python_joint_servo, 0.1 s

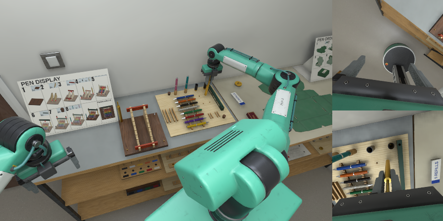R joints 101 70 -105 76 95 -86 26, 595 -611 122, 0 0 -100, -37 -93 0, 16. L joints 121 62 -91 122 -63 104 -116, 426 281 331, 0 0 -100, 0 -100 0, 110. Torso joints 595. Camera 45 200 915, 50 -44 -75, -63 -78 4
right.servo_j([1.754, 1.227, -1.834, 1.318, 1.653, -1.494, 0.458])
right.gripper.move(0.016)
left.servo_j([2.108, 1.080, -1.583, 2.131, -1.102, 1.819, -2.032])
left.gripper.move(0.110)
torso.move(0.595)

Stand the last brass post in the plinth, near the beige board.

right.servo_j([1.797, 1.212, -1.829, 1.356, 1.658, -1.540, 0.414])
right.gripper.move(0.000)
left.servo_j([2.107, 1.082, -1.583, 2.133, -1.104, 1.818, -2.033])
torso.move(0.597)
